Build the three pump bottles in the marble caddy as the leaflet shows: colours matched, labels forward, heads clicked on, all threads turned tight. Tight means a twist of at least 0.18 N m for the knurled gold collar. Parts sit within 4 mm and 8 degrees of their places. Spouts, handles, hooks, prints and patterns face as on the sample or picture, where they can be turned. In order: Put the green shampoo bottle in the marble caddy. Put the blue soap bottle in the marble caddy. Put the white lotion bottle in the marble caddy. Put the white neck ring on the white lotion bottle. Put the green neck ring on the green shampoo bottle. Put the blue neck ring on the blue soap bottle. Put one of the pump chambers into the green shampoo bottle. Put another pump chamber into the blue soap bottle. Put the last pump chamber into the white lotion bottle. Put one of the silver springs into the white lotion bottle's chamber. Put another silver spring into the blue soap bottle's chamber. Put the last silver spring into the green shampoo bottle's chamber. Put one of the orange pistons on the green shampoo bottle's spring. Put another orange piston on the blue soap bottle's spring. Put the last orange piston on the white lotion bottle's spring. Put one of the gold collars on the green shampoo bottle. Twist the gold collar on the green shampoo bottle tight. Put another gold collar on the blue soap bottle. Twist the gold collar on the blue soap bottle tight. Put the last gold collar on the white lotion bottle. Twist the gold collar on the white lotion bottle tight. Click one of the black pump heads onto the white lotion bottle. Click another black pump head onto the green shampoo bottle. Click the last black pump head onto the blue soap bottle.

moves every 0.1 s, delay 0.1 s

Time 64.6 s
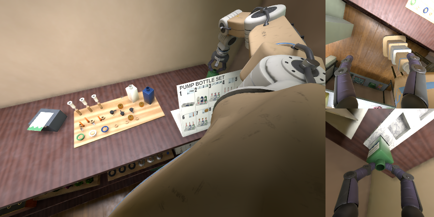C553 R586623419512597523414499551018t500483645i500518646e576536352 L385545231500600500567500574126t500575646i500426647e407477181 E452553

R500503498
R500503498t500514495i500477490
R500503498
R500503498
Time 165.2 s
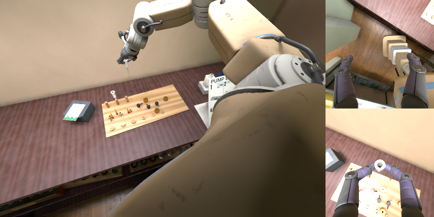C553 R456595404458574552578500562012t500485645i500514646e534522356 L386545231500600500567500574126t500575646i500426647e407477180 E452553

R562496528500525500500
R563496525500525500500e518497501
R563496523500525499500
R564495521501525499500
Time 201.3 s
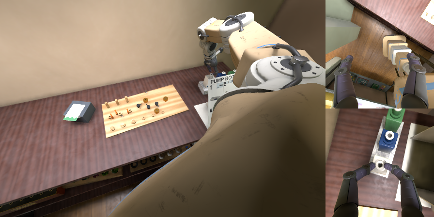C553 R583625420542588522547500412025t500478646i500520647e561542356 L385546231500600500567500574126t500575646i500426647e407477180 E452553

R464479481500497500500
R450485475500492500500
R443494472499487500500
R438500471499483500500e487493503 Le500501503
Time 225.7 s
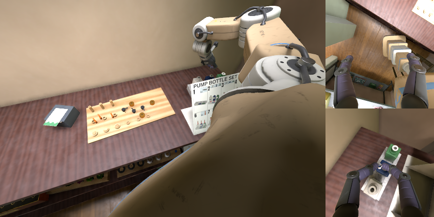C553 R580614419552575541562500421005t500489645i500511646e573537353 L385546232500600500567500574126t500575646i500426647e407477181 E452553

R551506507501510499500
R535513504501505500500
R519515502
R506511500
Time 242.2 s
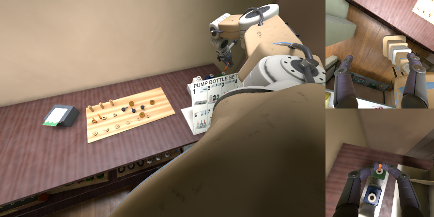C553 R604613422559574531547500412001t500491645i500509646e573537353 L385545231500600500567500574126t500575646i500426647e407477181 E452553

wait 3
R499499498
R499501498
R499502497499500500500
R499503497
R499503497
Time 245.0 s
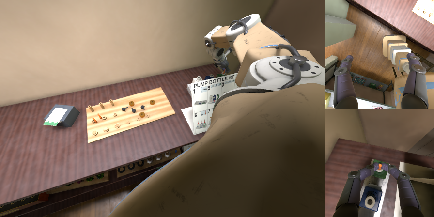C553 R603624422559574531547499412001t500491645i500509646e567543355 L385545232500600500567500574126t500575646i500426647e407477181 E452553

R500498498t500499500i500501500
R500498498t500497500i500503500
Rt500495500i500504500
hold
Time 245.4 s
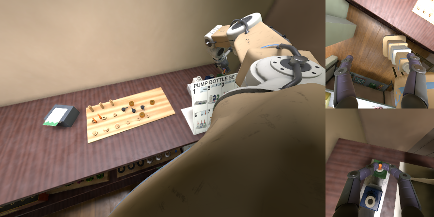C553 R603623422559575531547499412005t500489646i500511646e568542354 L385545232500600500567500574126t500575646i500426647e407477181 E452553

hold
R500491497t500497500i500503500
R500484498t500489500i500511500
R501481498
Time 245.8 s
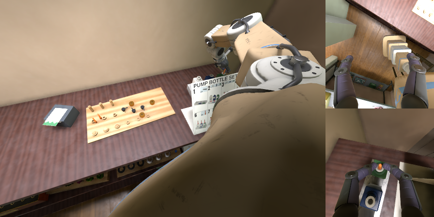C553 R603623422559575531547499412012t500485646i500515646e568542354 L385545231500600500567500574126t500575646i500426647e407477181 E452553

R500483498t500492500
R500489498
R500495498
R500497498500500500500t500499500
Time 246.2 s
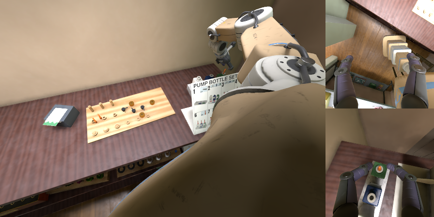C553 R603617422559575531547499412033t500475646i500524646e571538354 L385545231500600500567500574126t500575646i500426647e407477181 E452553

Ri500501500
B500501500
B505508500
B512521499
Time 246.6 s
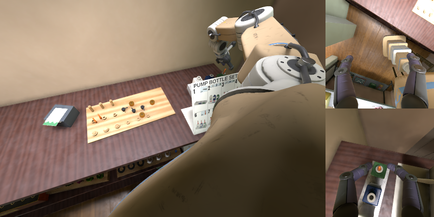C553 R603617422559575530547499412035t500474646i500525646e571538353 L385545231500600500567500574126t500575646i500426647e407477181 E452553

B519534498
B524542498
B525543498
B520536498
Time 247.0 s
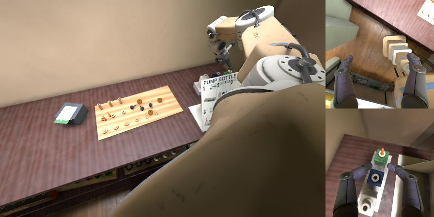C553 R602616422559575531547499412035t500474646i500526646e573538354 L384545231500600500567500574126t500575646i500426647e409477181 E452553

B514525499
hold
hold
hold
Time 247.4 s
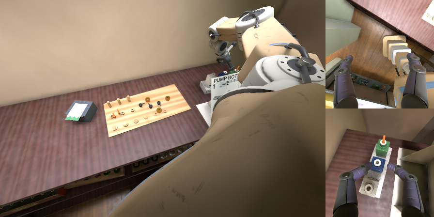C553 R604616422559575531547499412035t500474646i500526646e573538354 L386545232500600500567500574126t500575646i500426647e409477181 E452553

hold
hold
hold
hold
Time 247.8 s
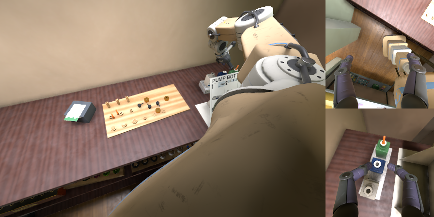C553 R603616422559575531547499412035t500474646i500526646e571538353 L385545231500600500567500574126t500575646i500426647e407477181 E452553

hold
hold
hold
R496489497
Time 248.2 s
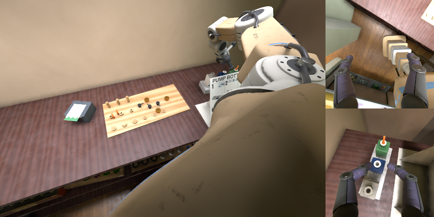C553 R603617422559575531547499412035t500474646i500526646e571538354 L385545231500600500567500574126t500575646i500426647e407477181 E452553

R490481494
R477479488500499500500
R463481482500497500500
R449486477500494500500
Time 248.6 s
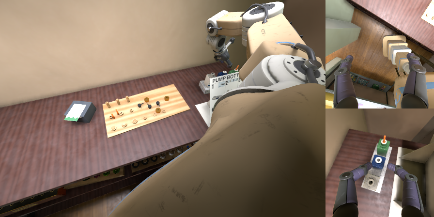C553 R596610419558575532548499413035t500474646i500526646e573535353 L385545231500600500567500574126t500575646i500426647e407477181 E452553

R442494475500491500500e487490504
R437499474500487500500e478483507
R437502472499485500500e471480508
R440503471499484499500e466484508
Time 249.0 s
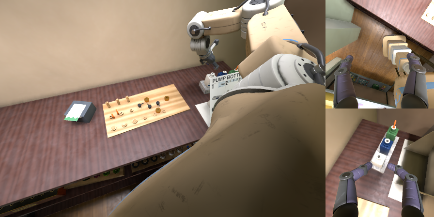C553 R570608410552574542562500422035t500474646i500526646e571530354 L385545231500600500567500574126t500575646i500426647e407477181 E452553

R439504470499483500500e462486507
R437504471499483500500e455490506
R438504472499484500500e452494504
R436505471499483500500e449496501
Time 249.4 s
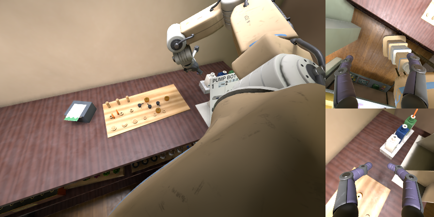C553 R543610399541574554580499440035t500474646i500526646e555524357 L385545232500600500567500574126t500575646i500426647e407477181 E452553

R438504472499484501500e447495496
R437504472499483501500e442492490
R438504472500483500500
R438503473500483500500e449500484
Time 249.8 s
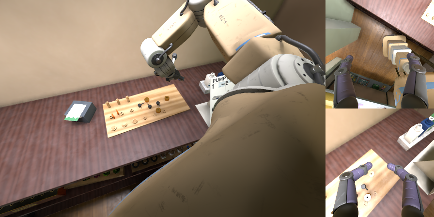C553 R515612388526574562593500462035t500474646i500526646e532521355 L386545231500600500567500574126t500575646i500426647e408477181 E452553

R439504473499483501500e451498479
R439504474499483501500e455500477
R439503474500483501500
R438504474500483501500
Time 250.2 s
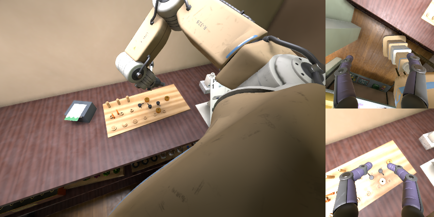C553 R488615377510574566599499486035t500474646i500526646e511520347 L386545231500600500567500574126t500575646i500426647e408477181 E452553

R439505474500483501500
R440506474500483500500
R439509474500483501500
R440513475500483501500e477520478
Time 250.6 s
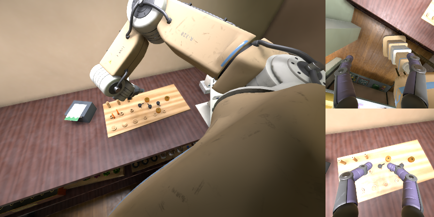C553 R460618366493574566599499511035t500474646i500526646e497524337 L386545231500600500567500574126t500575646i500426647e408477181 E452553

R442517477500483501500e483528482
R446525479500485501500e487540484
R453533481500489501500e489549480
R469535488500494501500e493544480
